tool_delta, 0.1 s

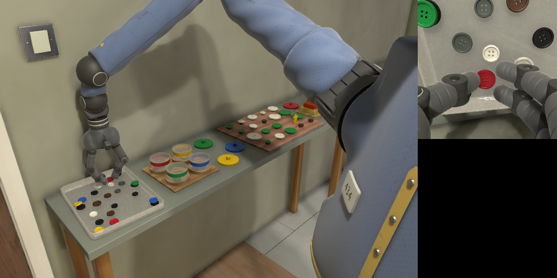R -349 585 948, 0 100 0, -89 0 -46, 16, tips 0 -20 176, 15 18 178, -15 19 178. Base. Camera 612, -1 44 90, 100 3 0

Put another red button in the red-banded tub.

R500499499500500500499t500502500i500498500m500498500
